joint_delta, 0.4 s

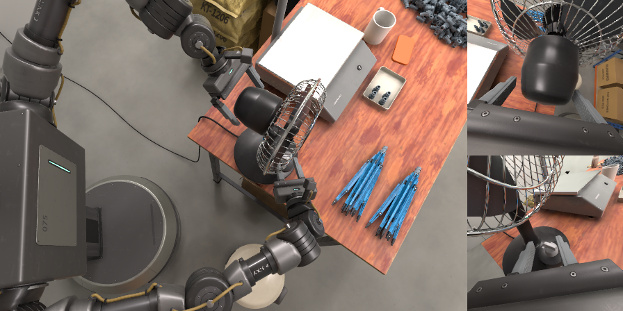R joints 82 5 -79 31 -49 47 -138, 716 41 89, 4 94 -35, 100 -4 0, 42. L joints -42 145 54 106 -37 13 -51, 608 168 264, 49 -42 -77, -65 -76 0, 110. Torso joints 534. Camera 504 -183 952, 7 30 -95, 99 -16 2

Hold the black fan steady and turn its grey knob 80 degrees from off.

R500430417401578552547500 L499502499498502500500462
